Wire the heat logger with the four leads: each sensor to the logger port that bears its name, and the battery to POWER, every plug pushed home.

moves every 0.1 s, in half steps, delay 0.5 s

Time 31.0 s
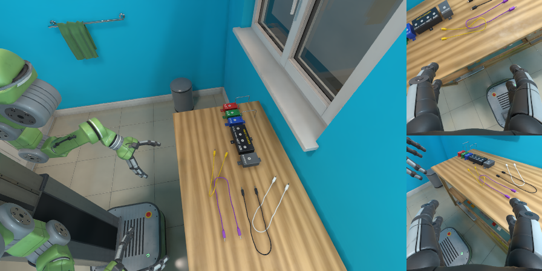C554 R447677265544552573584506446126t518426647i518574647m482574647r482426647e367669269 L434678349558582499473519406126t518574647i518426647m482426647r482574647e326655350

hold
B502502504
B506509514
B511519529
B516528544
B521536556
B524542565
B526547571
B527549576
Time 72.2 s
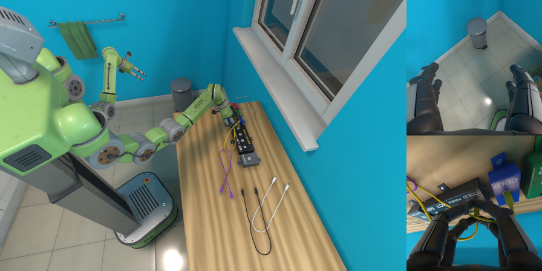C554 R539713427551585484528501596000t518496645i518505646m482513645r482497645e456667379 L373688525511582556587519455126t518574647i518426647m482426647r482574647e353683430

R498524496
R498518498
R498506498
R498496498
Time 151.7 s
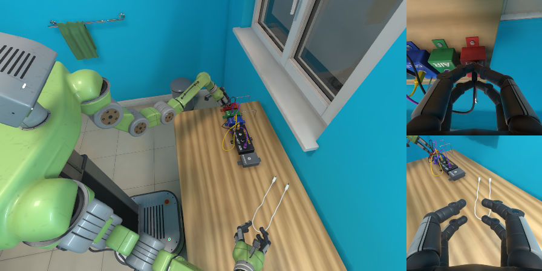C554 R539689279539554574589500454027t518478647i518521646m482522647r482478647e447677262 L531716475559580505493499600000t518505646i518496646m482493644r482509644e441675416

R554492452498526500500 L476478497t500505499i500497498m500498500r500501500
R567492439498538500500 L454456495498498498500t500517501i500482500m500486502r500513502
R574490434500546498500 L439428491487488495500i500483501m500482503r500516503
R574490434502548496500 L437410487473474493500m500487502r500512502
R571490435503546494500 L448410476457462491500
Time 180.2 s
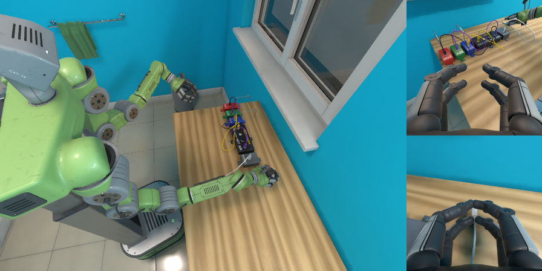C554 R579718348580550533540496409000t518494643i518503641m482509644r482492644e454691308 L478689461577555466460500408027t518522647i518479646m482478646r482522646e395669415

R477466578437456491500m500462472e523474543
R475474578439456491500r500537473e521472545
R473484578440456493500e519474546
R474490576440454493500e515476546
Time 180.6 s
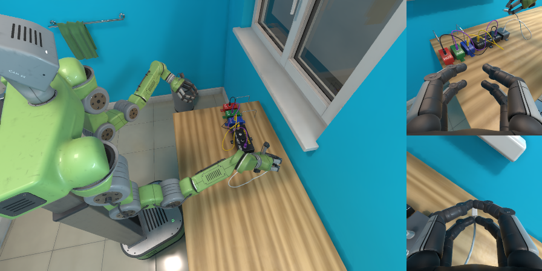C554 R578696357577557529559456432000t518494643i518503641m482508644r482492644e460684312 L478689461577555466460500408027t518522647i518479646m482478646r482522646e395670415

R474496574440452493500e517476548
R472498571442452496500
R472498569444452498500
R473498567444450498500
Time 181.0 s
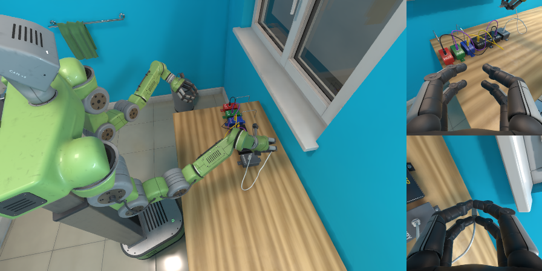C554 R574690373573564525568430479000t518494643i518503641m482508645r482492644e465679321 L478689462577555466460500408027t518522647i518479646m482478646r482522646e395670415

R471500567444448498500
R468500569446446498500
R464500571448446500500
R460504568448446500500
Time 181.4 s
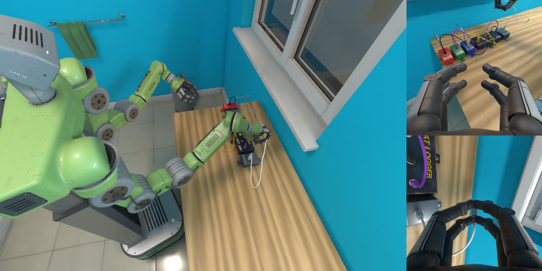C554 R568689388568570520563429533000t518494643i518503641m482508645r482492644e467674330 L478689462577555466460500408027t518522647i518479646m482478646r482522646e395670415

R449512563450444501500
R438526554451444503500
R432552529453446505500
R435572507459452504500r500538473
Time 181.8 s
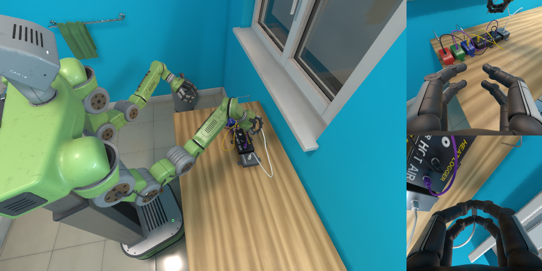C554 R561690403563576515540451577000t518494643i518503641m482508645r482492644e469667340 L478689462577555466460500408027t518522647i518479646m482478646r482522646e395670415

R452572493475470503500
R475548491490488501500i500468478
R489522493
R494508495
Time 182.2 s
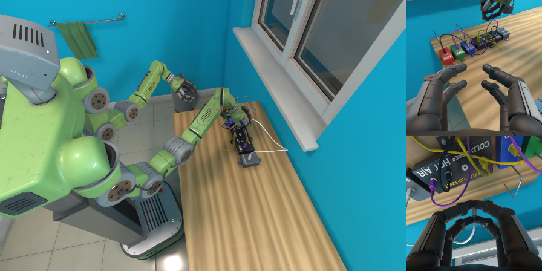C554 R550694415557581510504484599000t518494643i518503641m482508645r482492644e468662349 L478689462577555466460500408027t518522647i518479646m482478646r482522646e395670415

R498500498502500500500i500468477r500538472
Rt500525484
Rm500461471
hold
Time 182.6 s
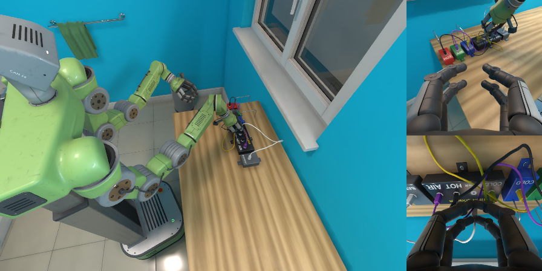C554 R542707414555583507486501599000t518494643i518503642m482509645r482493644e462668348 L478689462577554466460500408027t518522647i518479646m482478646r482522646e395670415

hold
hold
hold
hold
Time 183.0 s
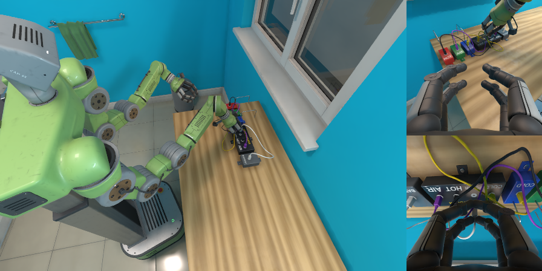C554 R541708414555583508486500599000t518494643i518503642m482509645r482493645e462669348 L478689462577554466460500408027t518522647i518479646m482478646r482522646e395670415

hold
hold
hold
hold
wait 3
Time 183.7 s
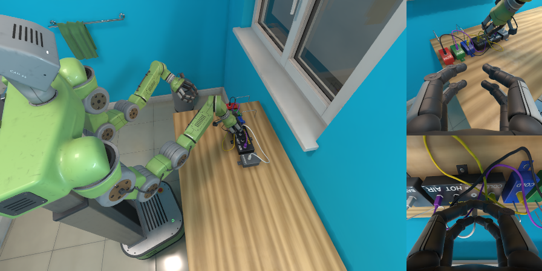C554 R542708414555583508486500599000t518494643i518503642m482509645r482493645e462669348 L478689462577554466460500408027t518522647i518479646m482478646r482522646e395670415

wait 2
R500508496502500496500
R500516496503500494500
R500518496503500494500
R500514498
R498510496
R498506498
R498506498
R500506498
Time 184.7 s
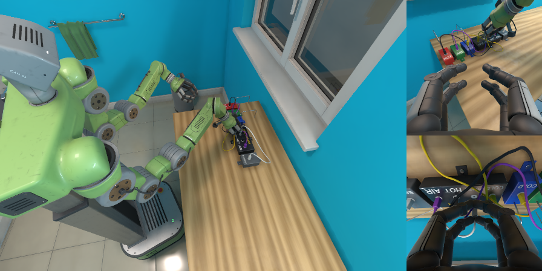C554 R542710414557582509486499599000t518494643i518503642m482509645r482493645e461670347 L478689462577554466460500408027t518522647i518479646m482478646r482522646e395670415

R500508496
R500510496
R498516498
R498520498
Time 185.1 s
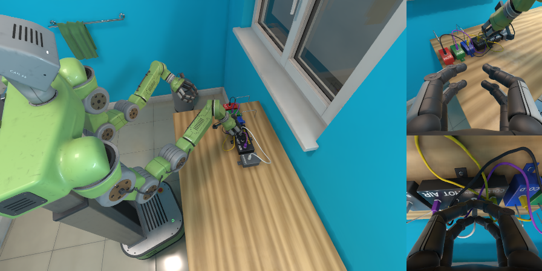C554 R542712414557581509486499599000t518494643i518503642m482509645r482493645e461672346 L478689462577554466460500408027t518522647i518479646m482478646r482522646e395670415

R500526498
R500526496
R498524496
R496518496
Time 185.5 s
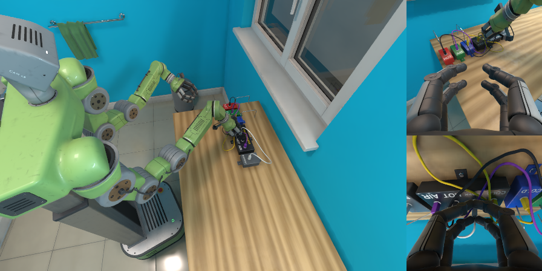C554 R542713414558581509486499599000t518494643i518503642m482508645r482493645e461672346 L477689462577554466460500408027t518522647i518479646m482478646r482522646e395670415

R498504496
R498494496
R500492498
hold
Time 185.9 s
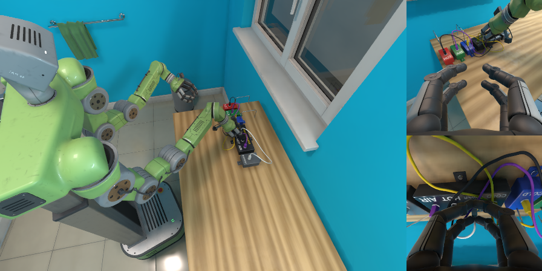C554 R542716414558581510486498599000t518494643i518503642m482508645r482492645e460673346 L477689461577554466460500408027t518522647i518479646m482478646r482522646e395670415

hold
Rr500538471
R498494498
hold
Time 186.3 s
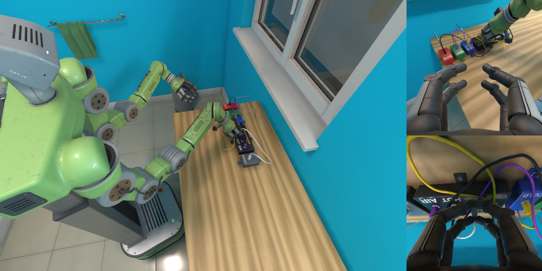C554 R542716414558581510486498599000t518494643i518503642m482508645r482493645e460673346 L478689462577555466460500408027t518522647i518479646m482478646r482522646e395670415

hold
hold
hold
hold
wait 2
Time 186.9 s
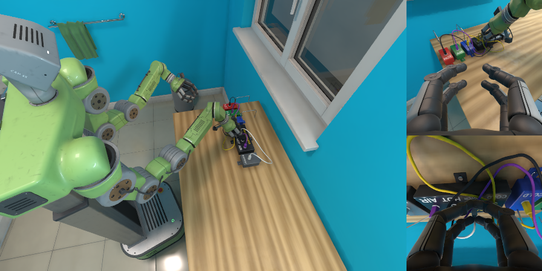C554 R542716414557582509486499599000t518494643i518503642m482508645r482492645e460673346 L478689462577555466460500408027t518522647i518479646m482478646r482522646e395670415

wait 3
Rt500524485i500469478m500465474r500534474
Rt500520488i500473483m500470479r500530479
Rt500517491i500478487m500474484r500525484
Rt500513494i500483492m500480489r500520489
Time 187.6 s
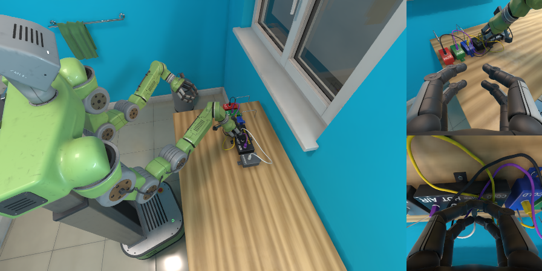C554 R542715414557582509486499599000t518494643i518503642m482508645r482493645e460673346 L478689462577554466460500408027t518522647i518479646m482478646r482522646e394670415

Rt500509496i500489495m500485492r500514493
Rt500505498i500494498m500491496r500508496
Rt500502500i500500501m500497499r500502500
hold
Ri500498500m500496498r500503499
Rt500504498m500495498r500504498
Rt500504499
Rt500500499i500501500m500500499r500499500
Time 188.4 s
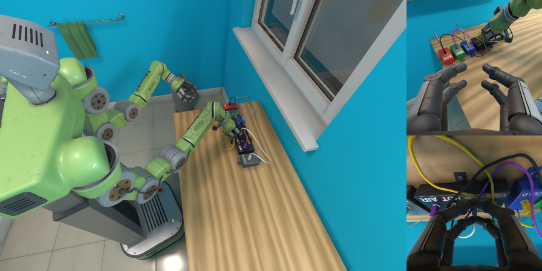C554 R542715414557581509486499599000t518493645i518504643m482506645r482495644e460673346 L478689462577554466460500408027t518522647i518479646m482478646r482522646e395670415

Rt500493500i500508501m500507501r500492501
Rt500490501i500512502m500511502r500488502
Ri500512502m500511502r500489502
Ri500510502m500510502
Rt500498500i500508501m500507501
Ri500506501m500505501
R494496497t500496500i500508501m500506500r500496500
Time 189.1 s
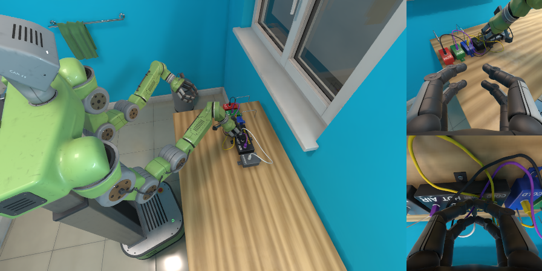C554 R542715414557581509486499599000t518491645i518507644m482508644r482492645e460673346 L478689462577554466460500408027t518522647i518479646m482478646r482522646e395670415

R479484494t500491500i500513500m500512499r500489500
R461466492500498500500t500486500i500519500m500518499r500481500
R449436488500488502500t500483500i500520499m500523499r500481500
R445416484498476504500i500509500m500514500r500488500
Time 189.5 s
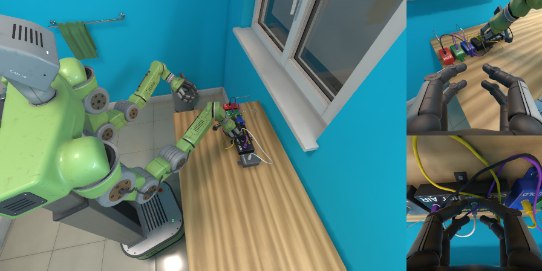C554 R542715414557581509486499599020t518483647i518518646m482519647r482483646e460673346 L478689462577554466460500408027t518522647i518479646m482478646r482522646e395670415

R454414483498458504500t500494500i500501500m500502500r500495500
R466422480500444504500m500496500r500499500
R472430479500436502500e502504464 Le502498502
R472436481502436498500
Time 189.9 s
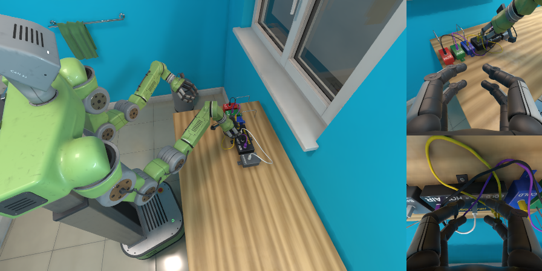C554 R538712413557581510485499599041t518474646i518531647m482530646r482473647e458674345 L478689462577555466460500408027t518522647i518479646m482478646r482522646e395670415

R466442482503438494500
R462446482505446492500
R464458484505460494500
R473472489502474496500
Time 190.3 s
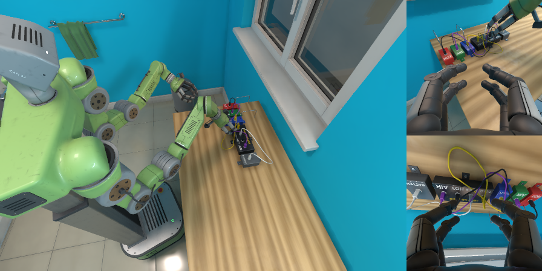C554 R528696411551582524459499591061t518462646i518539647m482541646r482462646e454674338 L477689462577554466460500408027t518522647i518479646m482478646r482522646e395670415

R487486495
hold
R498498498
hold
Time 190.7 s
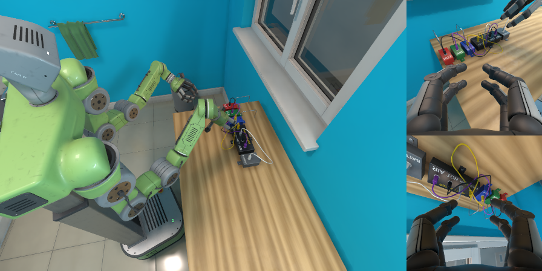C554 R521684408539580545425499566060t518462647i518538647m482539646r482462646e453675330 L478689462577554466460500408027t518522647i518479646m482478646r482522646e395669415

hold
hold
hold
hold
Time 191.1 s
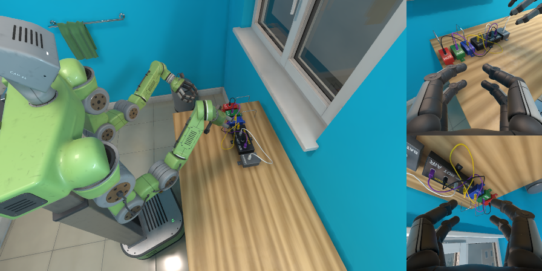C554 R517680406535579550418500557060t518462647i518538647m482539646r482462646e452675328 L478689462577554466460500408027t518522647i518479646m482478646r482522646e395669415

hold
hold
hold
hold
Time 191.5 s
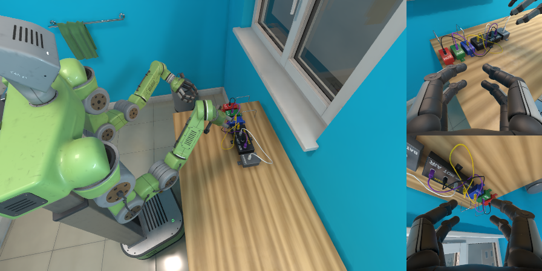C554 R517680406535579550418500557060t518462647i518538647m482539646r482462646e452675328 L478689462577554466460500408027t518522647i518479646m482478646r482522646e395669415

hold
hold
hold
hold
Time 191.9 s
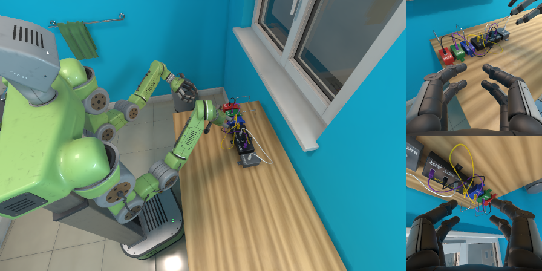C554 R517680406535579550418500557060t518462647i518538647m482539646r482462646e452675328 L478689462577555466460500408027t518522647i518479646m482478646r482522646e395669415

done
